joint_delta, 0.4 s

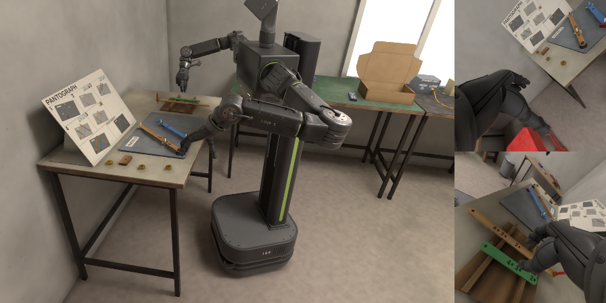R joints 87 106 -104 100 127 -66 -86, 316 -476 100, 0 1 -100, 41 91 1, 34, tips 12 16 105, 20 62 105, 5 63 105, -8 34 56, -18 33 50. L joints 127 103 -120 124 92 -62 -8, 398 371 194, 0 0 -100, -87 50 0, 81, tips 13 10 103, 18 -89 104, 3 -90 105, -11 -90 102, -24 -88 86. Torso joints 665. Base. Camera 560 1164 699, -26 -81 -52, -96 27 6

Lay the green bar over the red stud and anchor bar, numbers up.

R491492479477509510466499t500500500r500500500l500500500 B500500500
